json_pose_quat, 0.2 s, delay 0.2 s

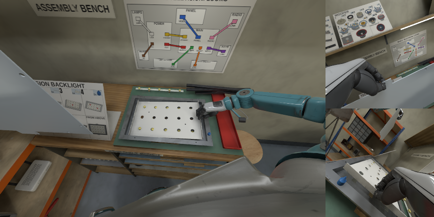R 392 -344 68, 14 31 -94, 40 85 34, 0, tips 15 42 123, 21 52 125, 5 53 125. L 432 337 568, -1 -43 -91, -93 34 -15, 0, tips 15 -41 124, 21 -52 125, 4 -53 124. Base. Head -20 52. Camera 113 -26 619, 58 -21 -79, -34 -94 0
{"right": {"position": [0.392, -0.344, 0.068], "rotation": [0.034, 0.212, 0.962, 0.171], "gripper": 0.000, "thumb": [0.015, 0.042, 0.123], "index": [0.021, 0.052, 0.125], "middle": [0.005, 0.053, 0.125]}, "left": {"position": [0.432, 0.337, 0.568], "rotation": [0.127, 0.548, -0.807, 0.177], "gripper": 0.000, "thumb": [0.015, -0.041, 0.124], "index": [0.021, -0.052, 0.125], "middle": [0.004, -0.053, 0.124]}, "base": [0.000, 0.000, 0.000], "head": [-0.348, 0.906]}

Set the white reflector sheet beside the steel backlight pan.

{"right": {"position": [0.395, -0.339, 0.110], "rotation": [0.049, 0.210, 0.945, 0.246], "thumb": [0.019, 0.069, 0.110], "index": [0.019, 0.032, 0.115], "middle": [0.005, 0.042, 0.120]}, "left": {"position": [0.432, 0.337, 0.569], "thumb": [0.018, -0.068, 0.111], "index": [0.019, -0.032, 0.114], "middle": [0.005, -0.044, 0.119]}, "head": [-0.346, 0.906]}
